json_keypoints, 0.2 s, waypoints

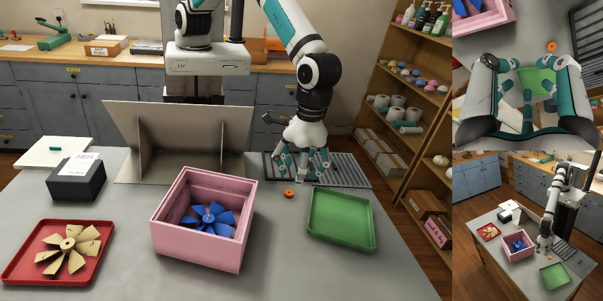R 683 242 166, 2 1 -100, -2 100 1, 58, tips 0 -37 146, 36 -11 147, 22 29 147, -22 30 147, -35 -11 147. Base. Camera 1216 -32 599, -82 13 -56, 13 99 5
{"arm": {"points": [680.4, 240.3, 286.3, 683.8, 203.0, 165.9, 681.9, 280.6, 166.9], "thumb": [0.0, -37.1, 146.5], "index": [35.5, -11.3, 146.8], "middle": [21.5, 29.4, 147.0], "ring": [-21.7, 29.8, 146.9], "little": [-35.5, -11.2, 146.9]}, "base": [0.0, 0.0, 0.000]}

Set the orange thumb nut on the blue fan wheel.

{"arm": {"points": [647.3, 267.8, 280.6, 650.1, 230.4, 160.2, 648.3, 307.9, 161.0], "thumb": [0.0, -37.4, 146.3], "index": [35.7, -11.3, 146.7], "middle": [21.5, 29.6, 146.9], "ring": [-22.0, 29.9, 146.9], "little": [-35.6, -11.2, 146.8]}, "base": [0.0, 0.2, 0.000]}
